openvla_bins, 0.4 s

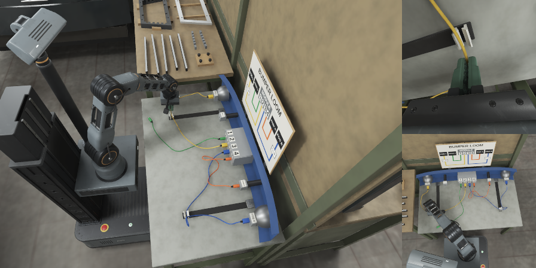R -166 -148 1379, -4 53 85, -100 4 -7, 4. Base. Camera 1092, 3 -58 -81

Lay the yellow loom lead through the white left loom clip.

127 127 135 127 128 126 17 128 128 128
